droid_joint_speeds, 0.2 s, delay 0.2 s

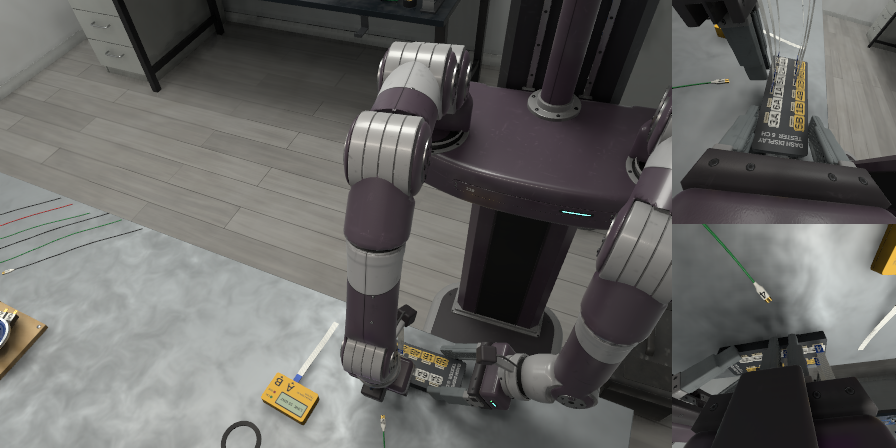R joints -5 57 16 86 3 36 3, 423 -151 838, -26 1 -96, -2 -100 0, 14. L joints -13 61 34 86 102 56 -1, 374 -67 828, -2 -83 -56, -100 2 0, 70. Torso joints 774. Base. Camera 757 -14 1685, -56 -32 -76, -39 92 -10

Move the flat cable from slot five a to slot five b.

[-0.02, -0.01, 0.03, 0.05, -0.05, -0.01, 0.07, 0.85, 0.00, 0.00, 0.00, 0.00, 0.00, 0.00, 0.00, 0.37, 0.000, 0.000, 0.000, 0.00]
